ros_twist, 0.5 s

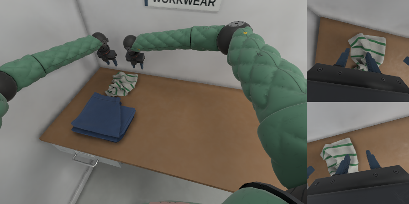R 973 -53 951, 31 -14 -94, -41 -91 0, 49. L 1039 124 951, 31 -14 -94, -42 -91 0, 49. Base. Head -10 48. Camera 146 -13 1511, 65 -12 -75, -17 -98 0

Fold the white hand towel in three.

right_twist: {linear: {x: 0.074, y: 0.024, z: -0.067}, angular: {x: 0.01, y: 0.02, z: 0.00}}
right_gripper: {position: 0.046}
left_twist: {linear: {x: 0.049, y: 0.019, z: -0.068}, angular: {x: 0.02, y: 0.03, z: 0.00}}
left_gripper: {position: 0.049}
cmd_vel: {linear: {x: 0.000, y: -0.001}, angular: {z: 0.000}}
head: {pan: 0.00, tilt: 0.00}
